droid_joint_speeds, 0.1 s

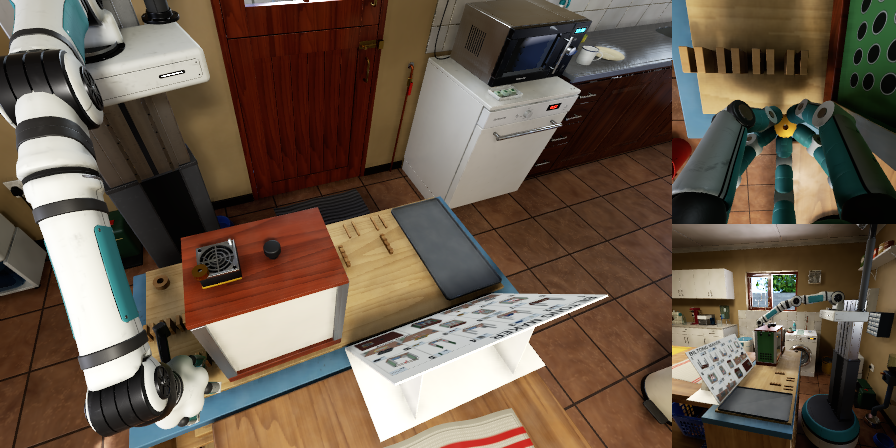R joints 10 89 37 4 68 -36, 696 -99 73, -24 11 -97, 90 41 -17, 18, tips 0 -17 147, 17 -5 147, 10 15 147, -10 14 147, -14 -5 146. Torso joints 987. Base. Camera 966 10 757, -51 39 -76, 57 82 4

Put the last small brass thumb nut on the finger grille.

[0.01, -0.01, -0.01, 0.00, 0.02, 0.00, 0.98, 0.000, 0.000, 0.000, -0.010, 0.009, -0.009, 0.000, -0.009, -0.009, 0.004, -0.011, -0.002, 0.000, 0.000, 0.000, 0.000, 0.000, 0.000, 0.00]
